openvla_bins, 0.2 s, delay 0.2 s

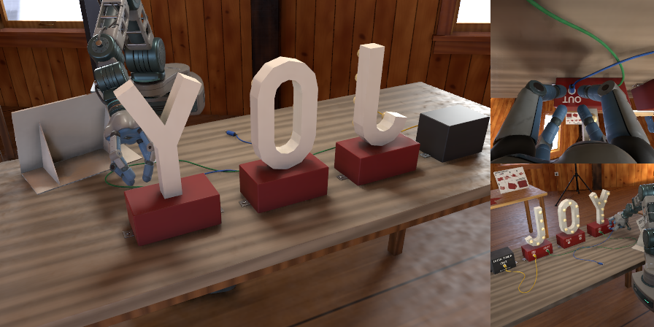R -254 26 1072, 31 92 -25, 83 -38 -40, 35, tips 0 -27 158, 27 0 158, 0 27 157, -27 0 157. Base. Camera 599, -3 -88 -47

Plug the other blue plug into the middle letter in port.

126 119 127 128 128 128 56 128 128 128 128 128 128 128 128 128 128 128 128 128 128 128
